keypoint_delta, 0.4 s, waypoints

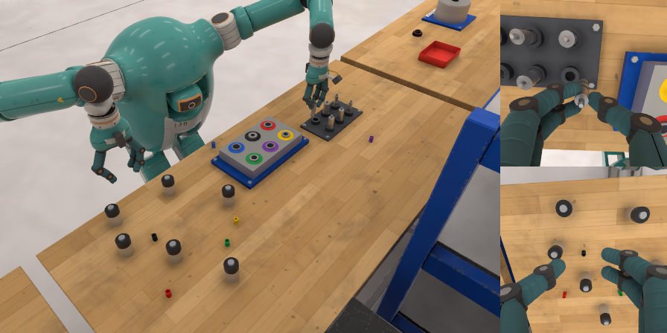R -309 631 643, -1 100 0, 68 0 73, 40, tips 0 -29 146, 12 28 146, -12 28 146. L 200 738 1063, 0 100 0, -69 0 -73, 6, tips 0 13 145, 12 -11 147, -12 -9 146. Base. Camera 1700, -1 70 72, 100 2 0

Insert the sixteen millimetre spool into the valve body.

R500500500t500500500i500500500m500500500 L437479431505500505497500497t500491496i500508497m500506498 B500500500
